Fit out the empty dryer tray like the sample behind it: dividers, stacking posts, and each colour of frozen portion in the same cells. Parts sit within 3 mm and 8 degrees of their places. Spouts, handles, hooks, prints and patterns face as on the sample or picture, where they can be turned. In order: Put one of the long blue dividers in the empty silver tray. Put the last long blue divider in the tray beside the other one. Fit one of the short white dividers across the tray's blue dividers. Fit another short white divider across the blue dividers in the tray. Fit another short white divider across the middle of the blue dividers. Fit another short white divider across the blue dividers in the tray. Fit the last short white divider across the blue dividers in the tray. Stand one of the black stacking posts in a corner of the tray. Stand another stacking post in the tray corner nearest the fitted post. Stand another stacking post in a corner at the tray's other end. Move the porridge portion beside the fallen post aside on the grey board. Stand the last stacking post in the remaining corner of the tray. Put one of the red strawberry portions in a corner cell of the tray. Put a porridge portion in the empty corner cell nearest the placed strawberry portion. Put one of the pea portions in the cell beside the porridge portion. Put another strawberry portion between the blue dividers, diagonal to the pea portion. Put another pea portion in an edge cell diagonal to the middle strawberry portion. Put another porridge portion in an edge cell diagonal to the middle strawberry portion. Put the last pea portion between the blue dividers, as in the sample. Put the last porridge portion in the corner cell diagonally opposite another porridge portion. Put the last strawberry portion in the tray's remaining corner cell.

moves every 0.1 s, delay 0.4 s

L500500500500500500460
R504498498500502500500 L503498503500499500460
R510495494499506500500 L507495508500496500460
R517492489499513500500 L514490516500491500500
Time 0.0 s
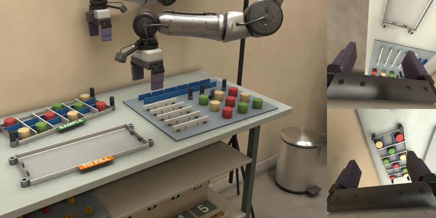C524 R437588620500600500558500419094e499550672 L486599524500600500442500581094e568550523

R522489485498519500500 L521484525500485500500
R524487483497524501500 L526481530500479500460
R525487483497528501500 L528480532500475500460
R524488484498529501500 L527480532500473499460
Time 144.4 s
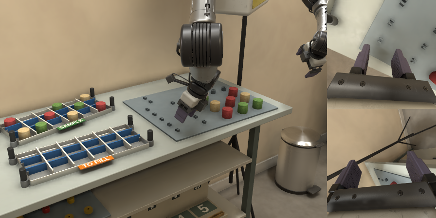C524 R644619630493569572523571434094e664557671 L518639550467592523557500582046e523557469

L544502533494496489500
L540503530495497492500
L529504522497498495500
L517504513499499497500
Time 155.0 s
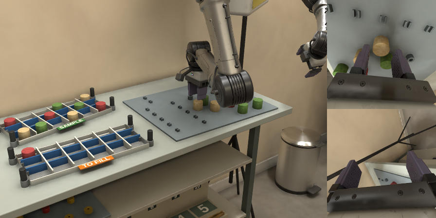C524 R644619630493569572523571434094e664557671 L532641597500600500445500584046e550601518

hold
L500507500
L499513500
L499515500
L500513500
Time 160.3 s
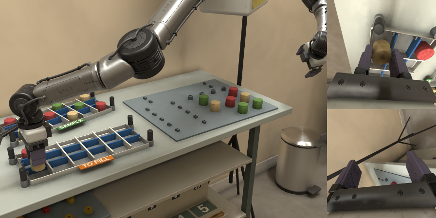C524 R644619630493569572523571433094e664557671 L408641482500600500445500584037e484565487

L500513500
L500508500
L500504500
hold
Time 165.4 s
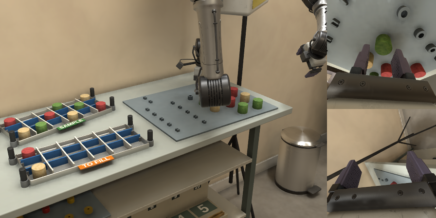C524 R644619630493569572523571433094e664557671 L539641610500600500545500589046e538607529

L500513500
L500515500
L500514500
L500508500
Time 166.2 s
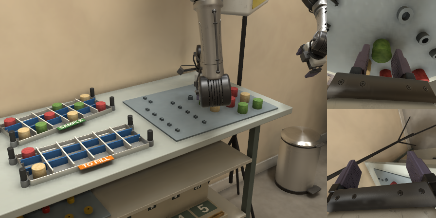C524 R644619630493569572523571433094e664557671 L539648610500600500545500589046e538607528

hold
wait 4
L499499500
L498491498500500500496
L494483494
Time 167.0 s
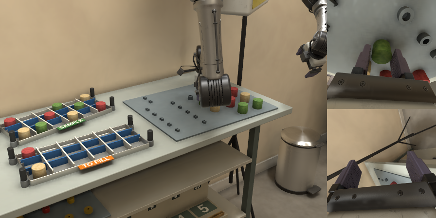C524 R644619630493569572523571433094e664557671 L539648610500600501545500589038e538607528

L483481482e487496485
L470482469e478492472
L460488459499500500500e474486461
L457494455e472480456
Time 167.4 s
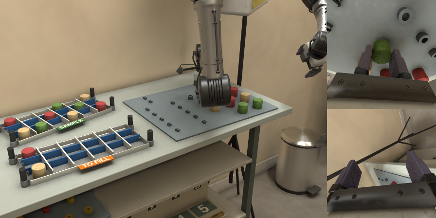C524 R644619630493569572523571433094e664557671 L538645609500600501545499589037e538607528

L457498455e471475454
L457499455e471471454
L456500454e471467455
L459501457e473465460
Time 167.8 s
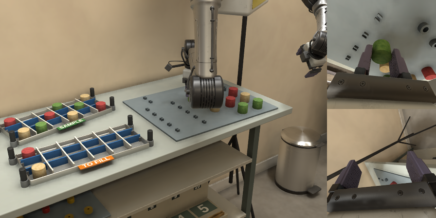C524 R644619630493569572523571433094e664557671 L525639595500600500545500589037e530603517

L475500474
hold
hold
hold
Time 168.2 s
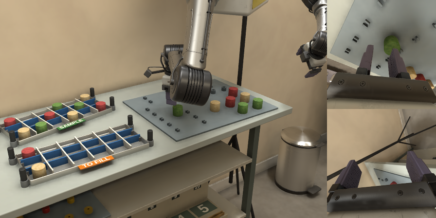C524 R644619630493569572523571433094e664557671 L505639576500600500545500589033e517590497

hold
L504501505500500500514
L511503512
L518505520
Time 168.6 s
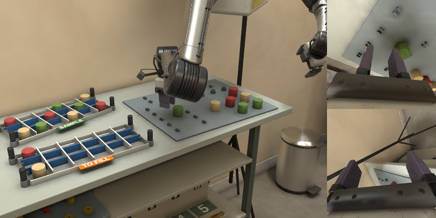C524 R645619630493569572523571434094e664557671 L502638572500600500545500589033e513585491

L521506525
L518505522
L513504515
L507502507
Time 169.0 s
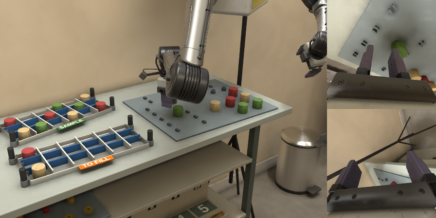C524 R644619630493569572523571433094e664557671 L506640576500600500545500589036e516589495

hold
L500500500
hold
L500501500
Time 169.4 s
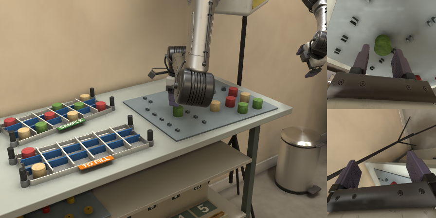C524 R644619630493569572523571434094e664557671 L512641583500600500545500589047e520594501

L500507500
L500512500
L500514500
L500514500
L500509500
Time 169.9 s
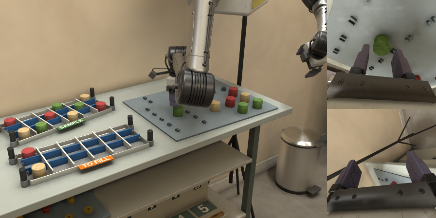C524 R644619630493569572523571433094e664557671 L512642583500600500545500589047e520595502

hold
hold
L500500500500500500487
hold
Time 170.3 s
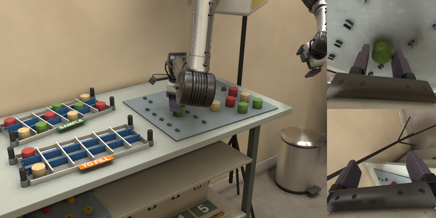C524 R644619630493569572523571433094e664557671 L512648583500600500545500589047e521595502

hold
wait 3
L500498499
L498491498500500500496
L494483494
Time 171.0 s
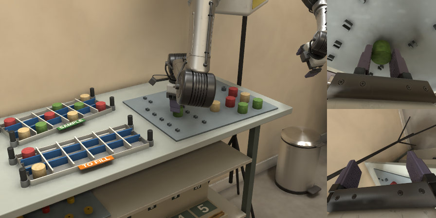C524 R644619630493569572523571433094e664557671 L512648583500600500545500589038e521595502

L481480481
L469482467
L460488457e471462462
L456494454e470455462
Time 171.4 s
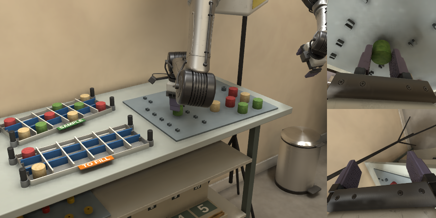C524 R644619630493569572523571433094e664557671 L511644582500600500545500589037e520594501

L455498454e473453466
L456499454
L456500453500500501500
L455500453
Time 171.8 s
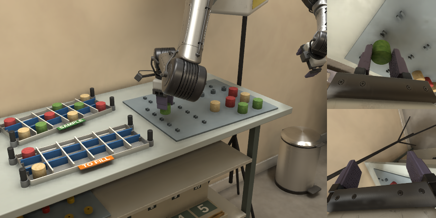C524 R644619630493569572523571433094e664557671 L497639568500600500545500589037e512584490

L455500454
L455500454
L456500453
L455499453
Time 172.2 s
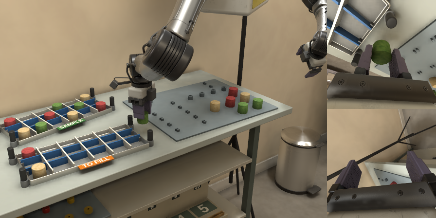C524 R644619630493569572523571433094e664557671 L477639548500600500545500589037e501563477

L455499453
L455499454
L456500454
L456501454
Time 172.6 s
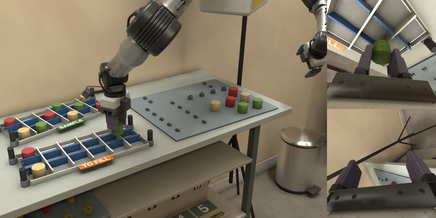C524 R644619630493569572523571433094e664557671 L457639528500600500545500589037e493545472

L458502456
L462503460
L473506471
L483507482
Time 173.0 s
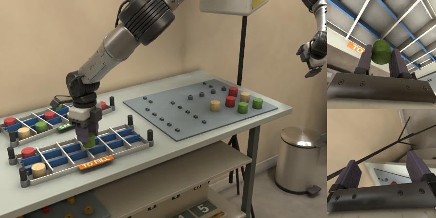C524 R644619630493569572523571433094e664557671 L437638507500600500545500589037e489539472

L493505492
hold
hold
hold
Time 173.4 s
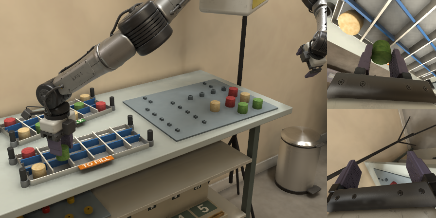C524 R644619630493569572523571433094e664557671 L423640492499600501545500589037e488546475

L500505501
L500511501
L500516501
L500517500
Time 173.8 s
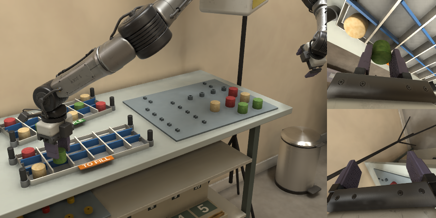C524 R644619630493569572523571433094e664557671 L422641491499600500545500589037e487548476

L500513500
L500509500
hold
L500501500
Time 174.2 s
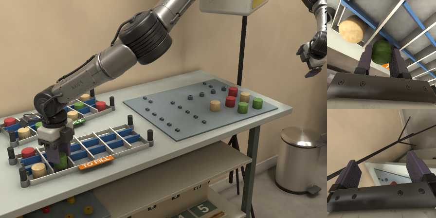C524 R644619630493569572523571433094e664557671 L422646491500600500545500589037e488552477

hold
hold
L500501500500500500510
L500501500500500500509
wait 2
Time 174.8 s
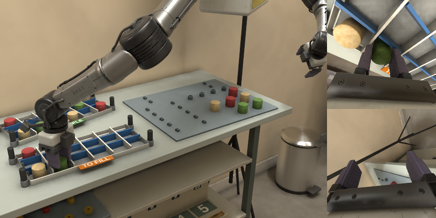C524 R644619630493569572523571433094e664557671 L422649491500600500545500589037e488556479

L500496499
L500488500
L505479504
L515475512
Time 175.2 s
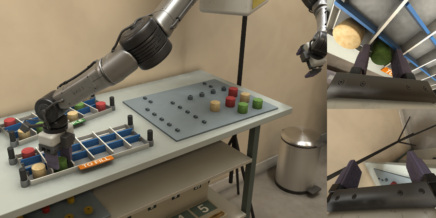C524 R644619630493569572523571433094e664557671 L422649491500600500545500589046e488556479

L528479522
L540489532
L547496538
L549499540
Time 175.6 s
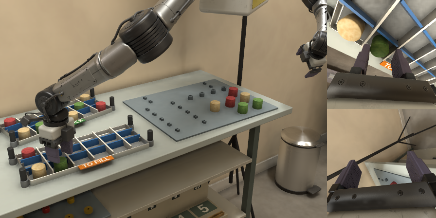C524 R644619630493569572523571433094e664557671 L423643493499600500545500589046e488551477

L549500540
L549501540
L549500539
L548500539
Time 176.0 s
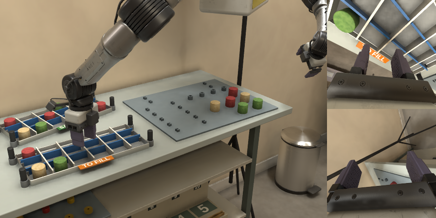C524 R644619630493569572523571434094e664557671 L441638506499600500545501589046e489537471

L548500539
L548500539
L548500539
L548501539
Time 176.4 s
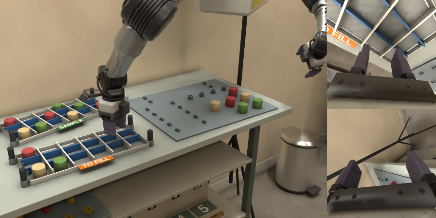C524 R644619630493569572523571434094e664557671 L462638523499600500545500589046e490536470

L548501539
L548500539
L548500539
L548500539
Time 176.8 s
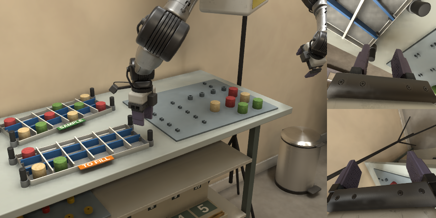C524 R644619630493569572523571433094e664557671 L483638540499600500545500589046e498548471

L548500539
L548500539
L547501539
L547500539
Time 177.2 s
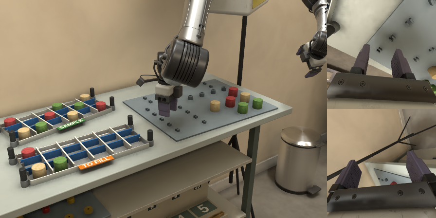C524 R644619630493569572523571433094e664557671 L505638557499600500545500589046e512568477

L548500539
L548500538e536523538
L548500539e535519539
L547500539e535515539
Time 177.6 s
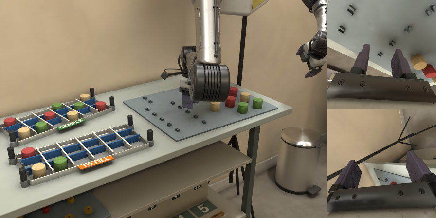C524 R644619630493569572523571434094e664557671 L526638574499600500545500589046e529586490

L546502537e533511538
L544504535e530507535
L535505528e523504528
L523507519
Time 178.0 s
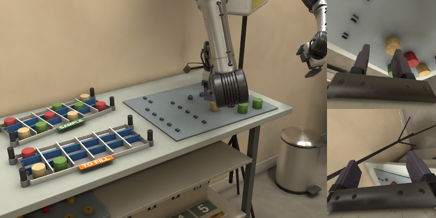C524 R644619630493569572523571434094e664557671 L547638591499600500545500589046e546597507

L511507509
L504503503
hold
hold
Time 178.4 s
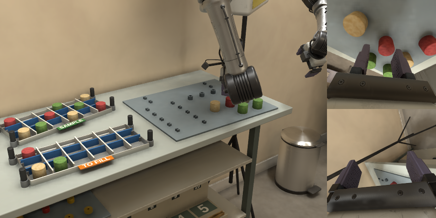C524 R645619630494569572523571434094e664557671 L564640605499600500545500589046e559600522

hold
L499507499
L498513498
L498515499
L500514500
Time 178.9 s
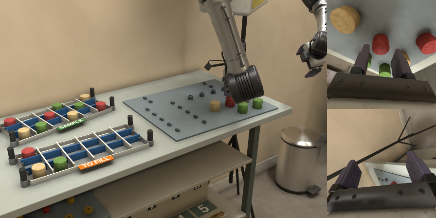C524 R644619630493569572523571433094e664557671 L566641606500600500545500589046e561600525

L501508500
hold
L500500500
hold
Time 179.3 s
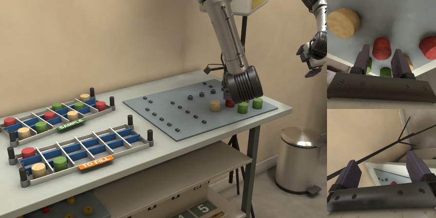C524 R644619630493569572523571433094e664557671 L565647606499600500545500589046e559601524

L500500500500500500488
hold
hold
hold
L500499500
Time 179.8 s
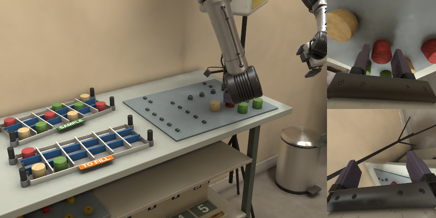C524 R644619630493569572523571433094e664557671 L566648606500600500545500589046e559601524

L499491499
L495481497500500499496
L483472489
L470470479e484498481
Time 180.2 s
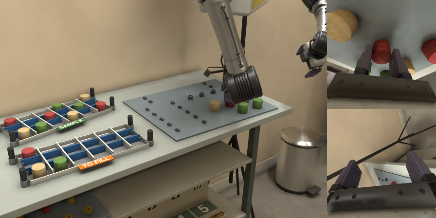C524 R644619630493569572523571433094e664557671 L566648606499600500545500589037e559601524

L457477469e473497472
L449487464e467494467
L447494463e464490464
L447498463e461486463
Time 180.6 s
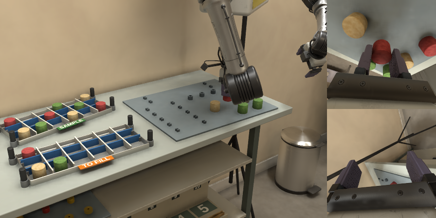C524 R645619630493569572523571434094e664557671 L561639602501600501545499589037e559600522

L446500463e459482462
L446501463e459477463
L447500463e460472464
L447500463e460468465
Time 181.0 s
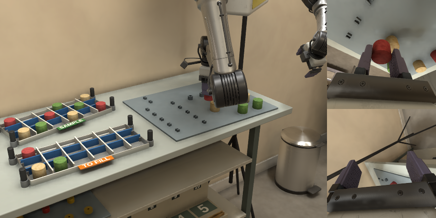C524 R644619630493569572523571433094e664557671 L539633587501600500545499589037e545597508

L447500462500500501500e461464467
L447500462e463460470
L447500463
L447500463
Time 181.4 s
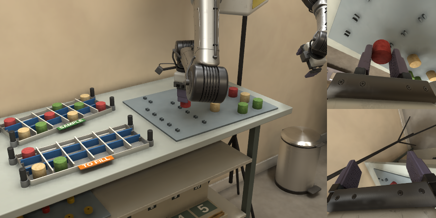C524 R644619630493569572523571433094e664557671 L515633571501600500545499589037e527587492

L447500463
L447500462
L446500463
L447500463
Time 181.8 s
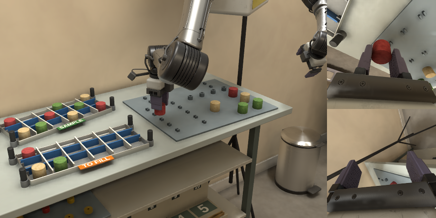C524 R644619630493569572523571433094e664557671 L492633555500600500545500589037e511570479

L447500463
L447500462
L447501463
L448503464
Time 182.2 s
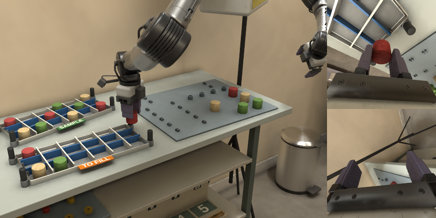C524 R644619630493569572523571433094e664557671 L465634537500600501545499589037e496549472

L450507465
L456512469
L471516480
L486517490
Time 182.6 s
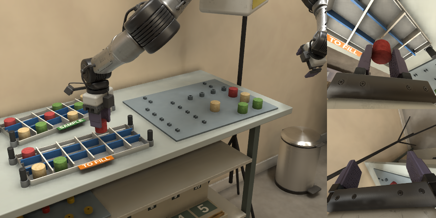C524 R644619630493569572523571433094e664557671 L445634523500600501545499589037e492543472

L496512496
hold
hold
L500500501
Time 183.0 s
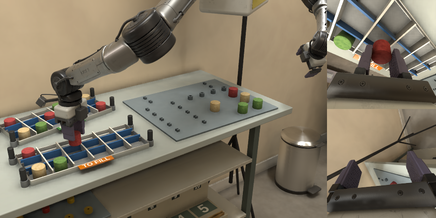C524 R644619630493569572523571433094e664557671 L428640511500600501545499589037e490553476

L500501501
L500505500
L500509500
L500514500
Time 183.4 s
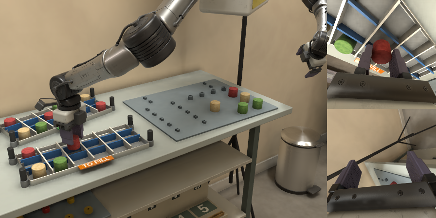C524 R644619630493569572523571433094e664557671 L428641511500600500545500589037e490554477

L500515500
L500513500
L500508500
L500504500
